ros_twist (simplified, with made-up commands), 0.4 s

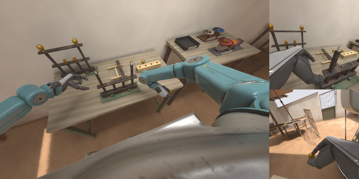R 345 -377 78, -5 -80 -59, -99 9 -5, 8, tips 16 30 124, 16 61 125, 6 45 63. L 527 133 202, 0 -71 -71, -100 0 0, 37, tips 15 -11 124, 15 -83 126, 6 -44 74. Base. Head -21 57. Camera 126 -25 633, 51 -19 -84, -35 -94 0

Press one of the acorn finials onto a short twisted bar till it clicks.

right_twist: {linear: {x: -0.043, y: 0.066, z: 0.021}, angular: {x: 0.04, y: -0.02, z: -0.71}}
right_gripper: {position: 0.000}
right_thumb: {thumb_x: 0.000, thumb_y: 0.000, thumb_z: 0.000}
right_index: {index_x: 0.000, index_y: 0.000, index_z: 0.000}
right_middle: {middle_x: 0.000, middle_y: 0.000, middle_z: 0.000}
left_twist: {linear: {x: 0.000, y: 0.000, z: 0.000}, angular: {x: 0.00, y: 0.00, z: 0.00}}
left_gripper: {position: 0.037}
left_thumb: {thumb_x: 0.000, thumb_y: 0.000, thumb_z: 0.000}
left_index: {index_x: 0.000, index_y: 0.000, index_z: 0.000}
left_middle: {middle_x: 0.000, middle_y: 0.000, middle_z: 0.000}
cmd_vel: {linear: {x: 0.000, y: 0.000}, angular: {z: 0.000}}
head: {pan: 0.00, tilt: 0.00}
